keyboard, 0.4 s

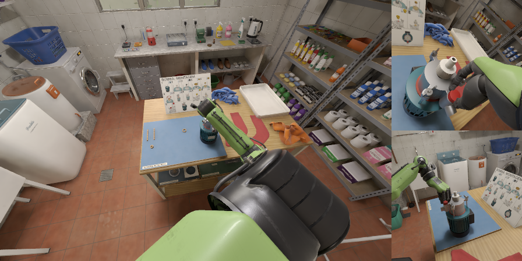R 103 592 526, 0 100 0, 65 0 76, 2, tips 4 35 124, 27 59 125, 7 44 69, -10 41 61. Base. Head -38 52. Camera 849, 0 79 62, 100 0 0

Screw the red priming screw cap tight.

> x2 thumb 3 2 -3 index -4 0 -1
